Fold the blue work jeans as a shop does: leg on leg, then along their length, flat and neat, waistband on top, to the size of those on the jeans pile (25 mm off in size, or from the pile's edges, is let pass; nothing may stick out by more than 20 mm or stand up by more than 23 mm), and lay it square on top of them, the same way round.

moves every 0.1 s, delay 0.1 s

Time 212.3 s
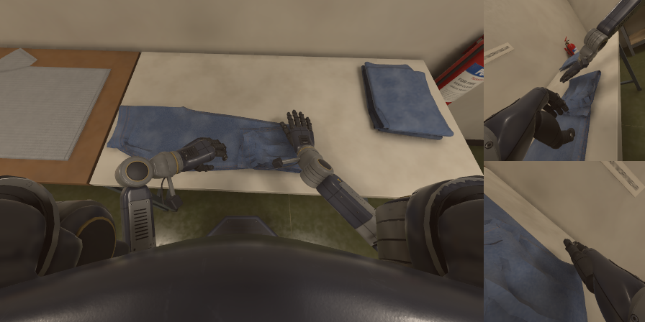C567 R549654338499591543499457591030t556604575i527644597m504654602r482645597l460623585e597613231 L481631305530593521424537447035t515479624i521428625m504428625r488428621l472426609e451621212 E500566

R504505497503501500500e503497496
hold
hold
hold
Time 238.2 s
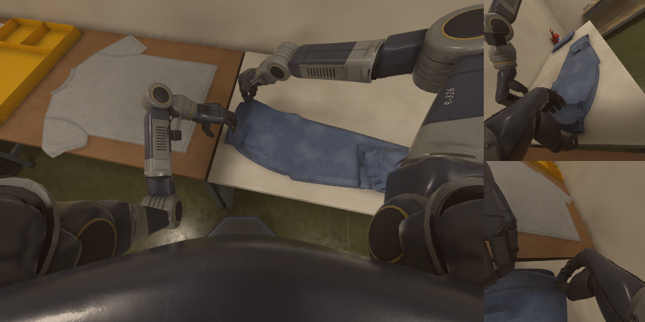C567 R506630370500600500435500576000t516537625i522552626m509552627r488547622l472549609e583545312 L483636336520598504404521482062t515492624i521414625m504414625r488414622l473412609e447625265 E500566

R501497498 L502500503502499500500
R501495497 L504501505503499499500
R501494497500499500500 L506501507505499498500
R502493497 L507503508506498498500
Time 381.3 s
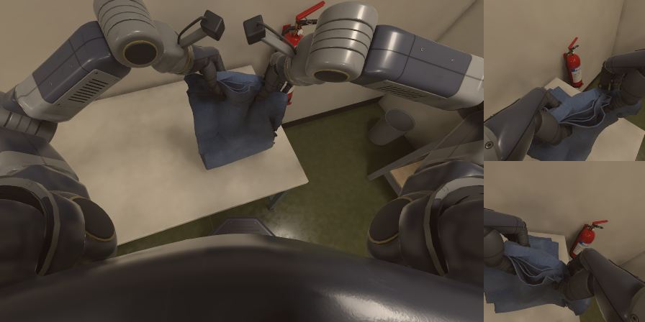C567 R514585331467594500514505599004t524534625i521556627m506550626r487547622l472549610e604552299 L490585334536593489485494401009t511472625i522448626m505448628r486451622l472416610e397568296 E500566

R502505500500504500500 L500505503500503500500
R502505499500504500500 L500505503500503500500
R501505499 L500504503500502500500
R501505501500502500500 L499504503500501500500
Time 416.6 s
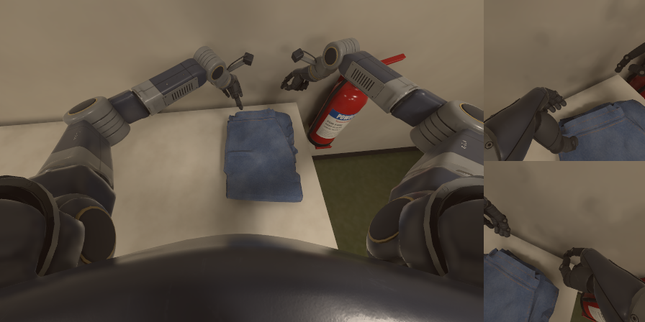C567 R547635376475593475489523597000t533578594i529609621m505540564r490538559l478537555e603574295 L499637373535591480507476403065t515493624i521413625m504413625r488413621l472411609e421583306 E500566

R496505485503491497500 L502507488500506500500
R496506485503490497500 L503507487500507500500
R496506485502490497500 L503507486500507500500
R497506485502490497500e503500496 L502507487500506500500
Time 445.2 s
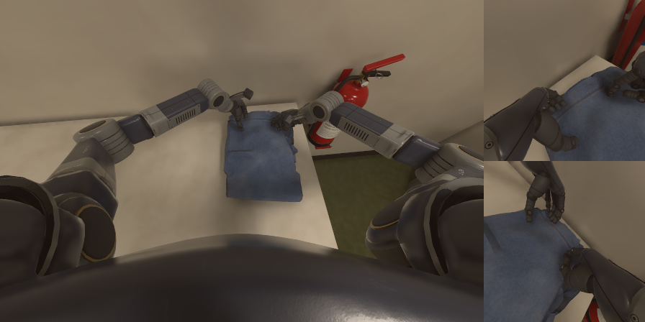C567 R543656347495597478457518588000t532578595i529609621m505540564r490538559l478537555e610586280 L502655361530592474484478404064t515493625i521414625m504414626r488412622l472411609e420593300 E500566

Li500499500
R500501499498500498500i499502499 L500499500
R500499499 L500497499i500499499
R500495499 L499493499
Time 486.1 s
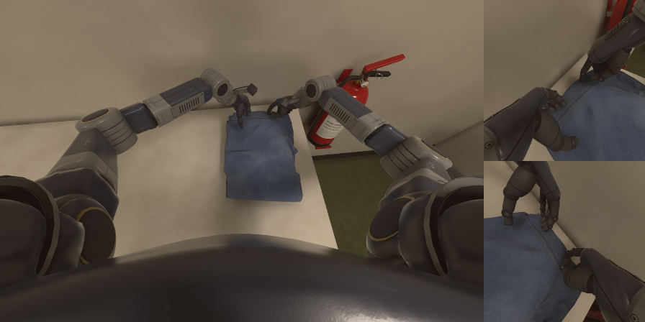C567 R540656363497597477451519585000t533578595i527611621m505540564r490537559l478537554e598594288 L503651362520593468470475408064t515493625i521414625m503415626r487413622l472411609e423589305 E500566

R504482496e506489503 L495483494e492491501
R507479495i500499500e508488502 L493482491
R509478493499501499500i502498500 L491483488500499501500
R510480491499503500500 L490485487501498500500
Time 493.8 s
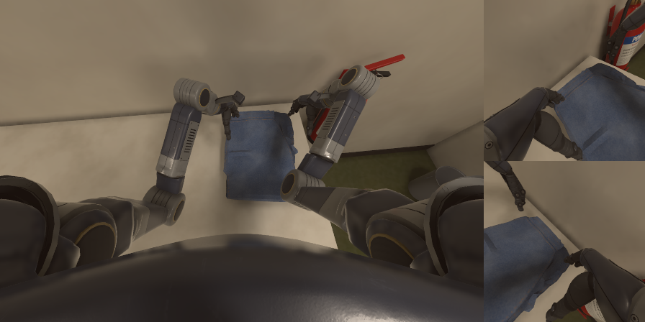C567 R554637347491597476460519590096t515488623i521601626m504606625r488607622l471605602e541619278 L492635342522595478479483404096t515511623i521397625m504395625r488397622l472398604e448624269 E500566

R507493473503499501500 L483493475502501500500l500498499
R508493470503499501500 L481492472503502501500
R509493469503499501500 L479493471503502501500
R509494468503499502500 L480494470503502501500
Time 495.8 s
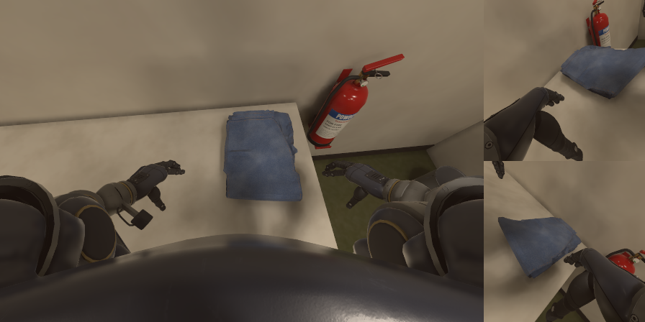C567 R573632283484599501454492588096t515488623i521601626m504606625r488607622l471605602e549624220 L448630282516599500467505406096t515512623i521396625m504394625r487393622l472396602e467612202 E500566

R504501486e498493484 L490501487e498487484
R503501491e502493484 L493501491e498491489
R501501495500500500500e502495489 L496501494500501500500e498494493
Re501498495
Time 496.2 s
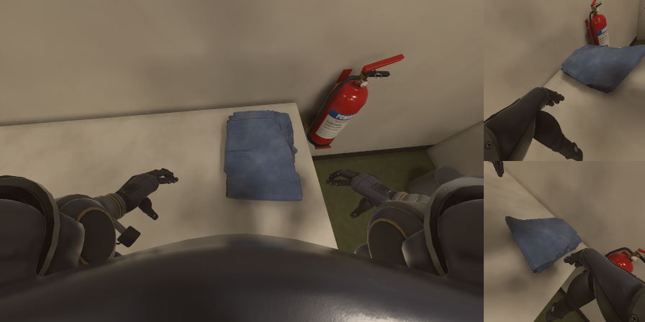C567 R575633278483599503454490588096t515488623i521601626m504606625r488607622l471605602e548620212 L444630276516599502466507406096t515512623i521396625m504394625r487393622l472396602e467606194 E500566

R500500499
hold
hold
hold
hold
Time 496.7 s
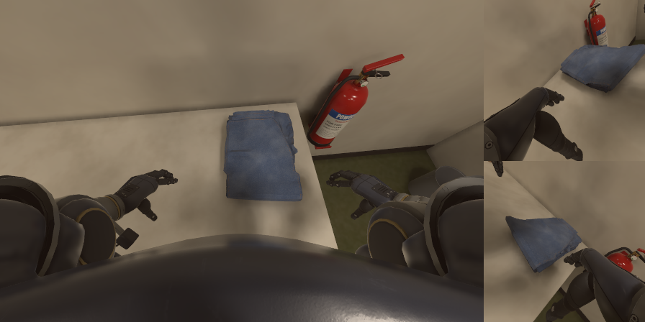C567 R575633277483599503454490588096t515488623i521601626m504606625r488607622l471605602e548620211 L444630276516599501466507406096t515512623i521396625m504394625r487393622l472396602e467606194 E500566

R500500501 L500500501
hold
hold
hold
hold
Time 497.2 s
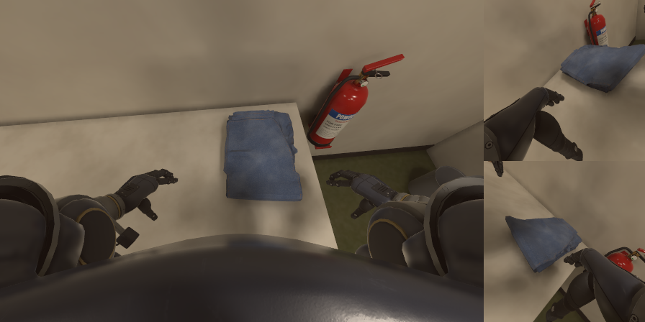C567 R575633278483599503454490588096t515488623i521601626m504606625r488607622l471605602e548620212 L444630277516599501466507406096t515512623i521396625m504394625r487393622l472396602e467606195 E500566

hold
hold
hold
hold
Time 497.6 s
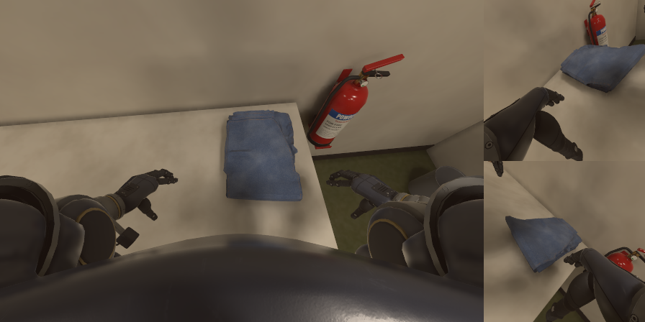C567 R575633278483599503454490588096t515488623i521601626m504606625r488607622l471605602e548620212 L444630277516599501466507406096t515512623i521396625m504394625r487393622l472396602e467606195 E500566

hold
hold
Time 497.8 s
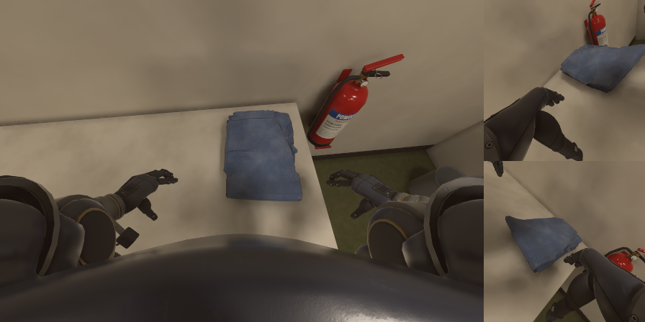C567 R575633278483599503454490588096t515488623i521601626m504606625r488607622l471605602e548620212 L444630277516599501466507406096t515512623i521396625m504394625r487393622l472396602e467606195 E500566

hold
hold
hold
hold
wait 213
done
